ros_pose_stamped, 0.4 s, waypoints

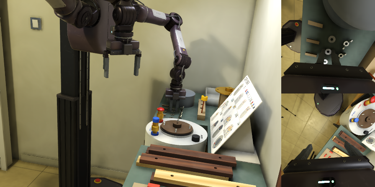R 324 -279 1158, 0 -1 -100, 58 82 -1, 110. L 354 289 835, 0 0 -100, 91 41 0, 20. Base. Camera 833 -1193 1430, -40 86 -31, 90 44 6
right_pose: {position: {x: 0.3242, y: -0.2794, z: 1.1577}, orientation: {x: 0.303, y: 0.953, z: -0.004, w: 0.001}}
right_gripper: {position: 0.1100}
left_pose: {position: {x: 0.3545, y: 0.2886, z: 0.8347}, orientation: {x: -0.544, y: -0.839, z: 0.000, w: 0.000}}
left_gripper: {position: 0.0204}
base: {forward: 0.0000, left: 0.0000, turn_left: 0.000}

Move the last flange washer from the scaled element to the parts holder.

right_pose: {position: {x: 0.3227, y: -0.2793, z: 1.1581}, orientation: {x: 0.303, y: 0.953, z: -0.003, w: 0.001}}
left_pose: {position: {x: 0.3545, y: 0.2881, z: 0.8321}, orientation: {x: -0.544, y: -0.839, z: 0.000, w: 0.000}}
left_gripper: {position: 0.0003}
base: {forward: 0.0001, left: 0.0000, turn_left: 0.000}
